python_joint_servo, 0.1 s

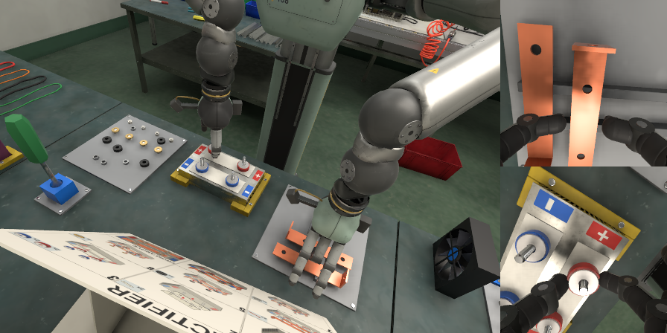R joints 104 16 -115 103 -67 9 -38, 482 -47 76, -1 0 -100, -82 -58 1, 26, tips 0 -23 145, 23 78 145, 0 21 146, -23 83 143. L joints 100 36 -121 86 -65 10 140, 584 268 36, 0 -1 -100, -100 -1 0, 30, tips 0 25 129, 23 -102 129, 0 -22 131, -23 -103 129. Torso joints 726. Base. Camera 903 200 517, -66 -23 -72, -44 89 12
right.servo_j([1.820, 0.272, -2.003, 1.806, -1.164, 0.154, -0.672])
right.gripper.move(0.026)
right.move_thumb(0.000, -0.023, 0.145)
right.move_index(0.023, 0.078, 0.145)
right.move_middle(0.000, 0.021, 0.146)
right.move_ring(-0.023, 0.083, 0.143)
left.servo_j([1.745, 0.635, -2.108, 1.494, -1.142, 0.172, 2.436])
left.gripper.move(0.030)
left.move_thumb(0.000, 0.025, 0.129)
left.move_index(0.023, -0.102, 0.129)
left.move_middle(0.000, -0.022, 0.131)
left.move_ring(-0.023, -0.103, 0.129)
torso.move(0.726)
base.move(0.000, 0.000, 0.000)

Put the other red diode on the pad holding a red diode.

right.servo_j([1.810, 0.273, -2.009, 1.803, -1.158, 0.143, -0.674])
right.gripper.move(0.011)
right.move_thumb(0.000, -0.013, 0.141)
right.move_middle(0.000, 0.005, 0.141)
right.move_ring(-0.023, 0.088, 0.140)
left.servo_j([1.745, 0.634, -2.108, 1.493, -1.143, 0.173, 2.437])
left.move_middle(0.000, -0.023, 0.131)
